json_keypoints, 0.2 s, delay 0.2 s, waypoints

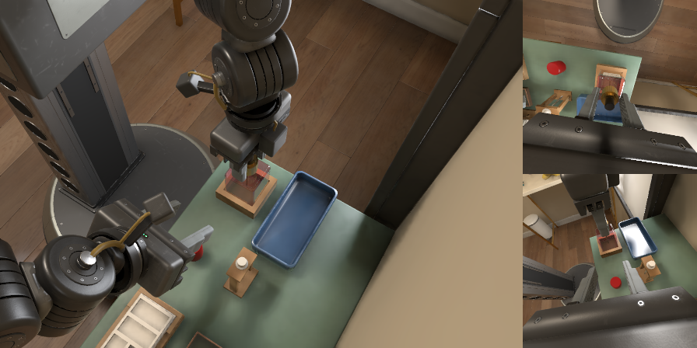R 402 -208 980, 8 74 -66, 99 -10 0, 46. L 415 -78 960, 0 0 -100, 7 100 0, 36. Camera 592 -389 1597, -21 42 -88, 85 53 5
{"right": {"points": [392.9, -297.5, 1059.9, 369.1, -205.0, 980.2, 434.7, -211.7, 980.2]}, "left": {"points": [414.3, -77.9, 1080.0, 416.8, -50.1, 960.0, 412.5, -106.4, 960.1]}}

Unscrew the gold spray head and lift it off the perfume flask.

{"right": {"points": [393.1, -297.9, 1060.1, 369.1, -205.4, 980.4, 434.7, -211.9, 980.3]}, "left": {"points": [413.7, -77.6, 1080.6, 415.1, -59.9, 960.6, 412.8, -96.2, 960.7]}}
